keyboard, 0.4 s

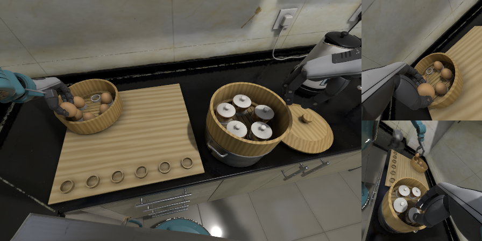R 282 284 260, 0 100 1, -88 0 47, 18, tips 15 30 124, 21 64 125, 4 63 125. L -360 386 330, 1 100 0, 20 0 -98, 33, tips 15 -22 124, 22 -70 125, 4 -70 125. Base. Head 6 54. Camera 534, 0 81 58, 100 0 0

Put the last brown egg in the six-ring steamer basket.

R> x1 L> a2 w38 q16 x15
